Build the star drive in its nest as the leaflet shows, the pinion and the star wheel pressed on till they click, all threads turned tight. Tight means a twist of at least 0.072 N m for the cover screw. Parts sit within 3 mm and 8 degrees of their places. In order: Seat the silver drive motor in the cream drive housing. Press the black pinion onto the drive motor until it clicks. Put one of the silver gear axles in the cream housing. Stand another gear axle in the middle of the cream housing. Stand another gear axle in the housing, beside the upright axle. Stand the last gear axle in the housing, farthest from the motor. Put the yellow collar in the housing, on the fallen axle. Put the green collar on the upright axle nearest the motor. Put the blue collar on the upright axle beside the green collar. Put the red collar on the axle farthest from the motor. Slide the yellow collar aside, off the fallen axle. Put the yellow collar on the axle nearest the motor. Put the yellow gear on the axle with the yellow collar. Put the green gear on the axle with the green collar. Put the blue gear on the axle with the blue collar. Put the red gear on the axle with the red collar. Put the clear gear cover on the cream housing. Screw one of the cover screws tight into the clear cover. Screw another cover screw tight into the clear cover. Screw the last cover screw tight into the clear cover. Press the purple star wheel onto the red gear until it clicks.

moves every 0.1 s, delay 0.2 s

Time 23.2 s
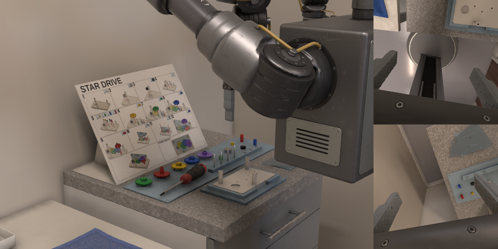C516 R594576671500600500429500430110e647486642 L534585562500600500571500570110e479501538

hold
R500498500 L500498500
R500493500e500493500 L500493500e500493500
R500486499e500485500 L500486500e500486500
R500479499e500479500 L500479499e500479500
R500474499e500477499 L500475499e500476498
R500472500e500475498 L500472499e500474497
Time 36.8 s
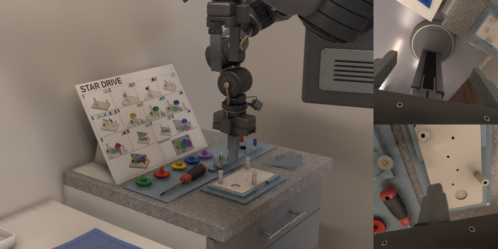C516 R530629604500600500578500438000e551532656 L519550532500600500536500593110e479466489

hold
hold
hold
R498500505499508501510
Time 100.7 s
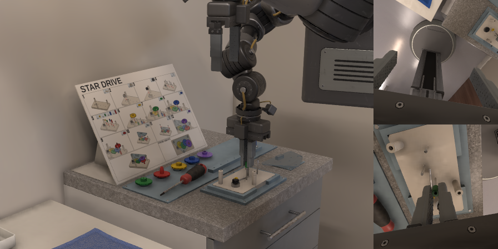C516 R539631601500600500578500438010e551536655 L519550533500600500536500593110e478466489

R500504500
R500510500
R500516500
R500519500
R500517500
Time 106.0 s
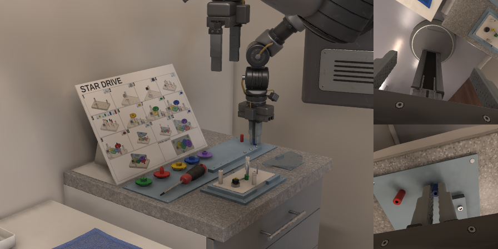C516 R555643686500600500579500438010e595528673 L519550533500600500536500593110e479466489

R497476484
R494475470
R492481457
R490489450500500500500e493496500
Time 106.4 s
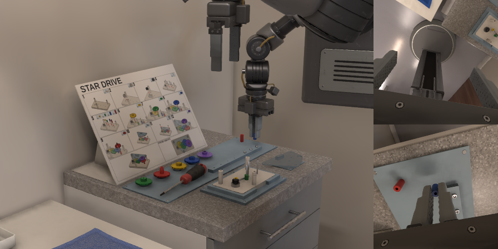C516 R554636682500600500578500438010e598525673 L519550533500600500536500593110e479466489

R489493446e486499499
R489494445e482502498
R489494445e477503497
R490494446
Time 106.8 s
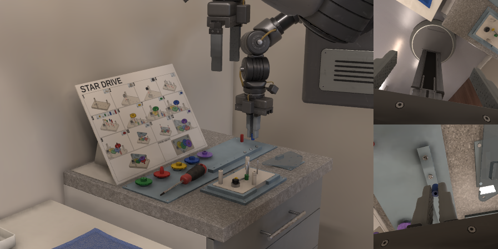C516 R550631661500600501578501438010e597523674 L519550533500600500536500593110e479466489

R490494446
R490494445
R489494446
R489494446e452505484
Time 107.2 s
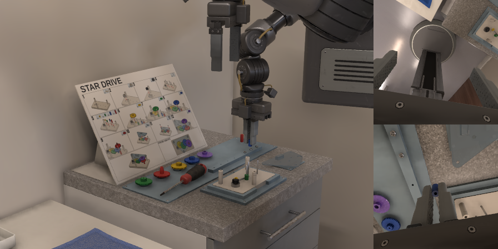C516 R545629639500600500578501438010e586525672 L519550533500600500536500593110e479466489

R490494448e451505481
R491494453
R493496463
R495497475
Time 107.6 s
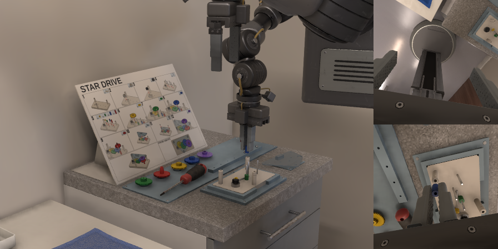C516 R541626617500600500578500438010e568528666 L519550533500600500536500593110e479466489

R498499487
hold
hold
hold
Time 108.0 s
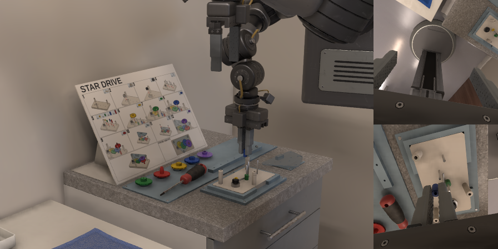C516 R539625608500600500578500438010e557530660 L519550532500600500536500593110e479466489

R504502499
R507505498
R506508499
R503509500
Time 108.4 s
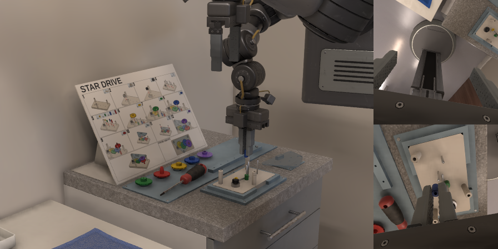C516 R540626608500600500578500438010e557530660 L519550533500600500536500593110e479466489

R502508500
R500507500
hold
hold
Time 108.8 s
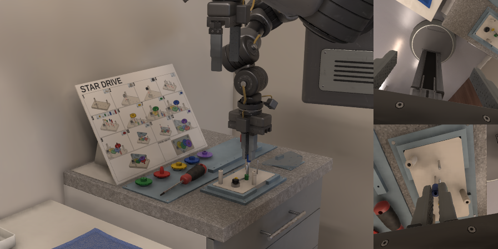C516 R541629608500600500579500438010e558533660 L519550533500600500536500593110e479466488

hold
hold
R501505500
R501510500
R500516500
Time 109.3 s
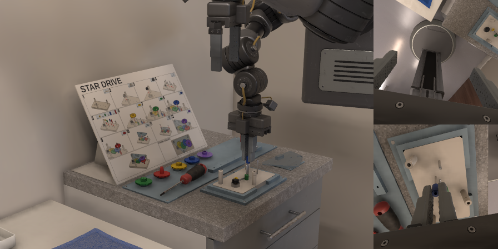C516 R541630608500600500578500438010e558533660 L519550532500600500536500593110e479466488

R499518500
R500517500
R500513500500500500510
R500507500500500500508
